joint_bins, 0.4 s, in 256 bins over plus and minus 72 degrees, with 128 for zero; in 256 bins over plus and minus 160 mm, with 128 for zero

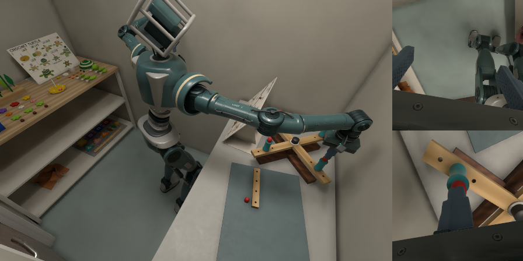R joints 91 72 -85 36 -94 94 117, 393 -710 201, 1 2 -100, -44 90 1, 0. L joints 155 85 -119 125 -65 115 -136, 284 362 351, 1 0 -100, -1 -100 0, 110. Torso joints 432. Base. Camera -358 -762 865, 43 56 -71, 79 -61 0

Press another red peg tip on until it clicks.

123 123 130 113 134 126 118 0 128 127 128 128 128 128 128 255 128 128 128 128
